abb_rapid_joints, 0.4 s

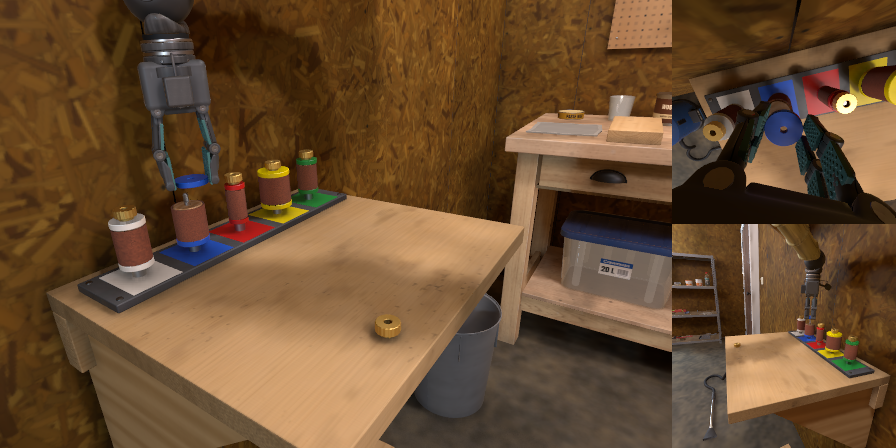R joints 123 23 27 62 -37 -70 66, 954 -341 1014, 0 0 -100, -82 -58 0, 45. Torso joints 602. Base. Camera 631 209 1165, 19 -91 -37, -98 -19 -4
MoveAbsJ [122.5,22.8,26.8,61.6,-36.9,-70.0,65.7], vmax, fine, tool0;
g_MoveTo 45.3;
Set_torso [602.4];
Set_base [0.0,0.0,0.0];

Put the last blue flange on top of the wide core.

MoveAbsJ [121.4,21.9,26.9,59.4,-36.6,-70.1,65.2], vmax, fine, tool0;
g_MoveTo 37.4;
Set_base [0.1,0.0,0.0];
